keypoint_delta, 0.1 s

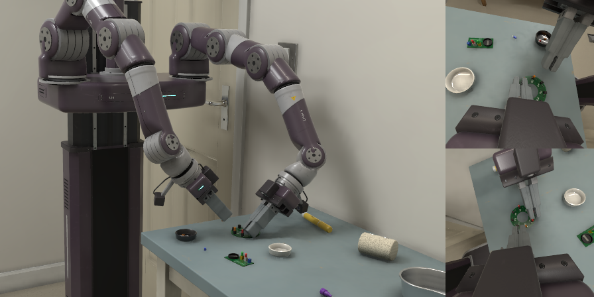R 19 443 1358, 64 74 22, 32 0 -95, 4. L 83 473 1338, -63 70 -34, -48 0 88, 5. Camera 493, 1 21 98, 100 -4 0

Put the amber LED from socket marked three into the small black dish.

R453500475500500497498501505 L500498500492501514507501488
